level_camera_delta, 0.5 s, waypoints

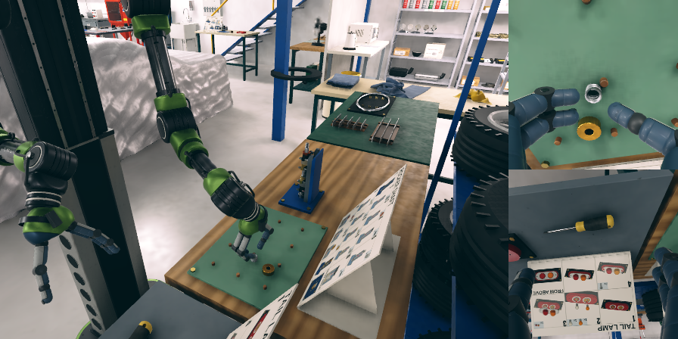R -355 502 463, 50 82 -29, 50 0 86, 126, tips 0 -75 146, 12 74 147, -12 74 147. L 5 663 678, 4 100 -4, 74 0 68, 27, tips 0 23 129, 12 -21 131, -12 -21 131. Base. Camera 1581, 0 49 87, 100 -1 0

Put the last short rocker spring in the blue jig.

R500500500t500500500i500500500m500500500 L502525502500500500496t500496500i500504500m500504500 B500500500
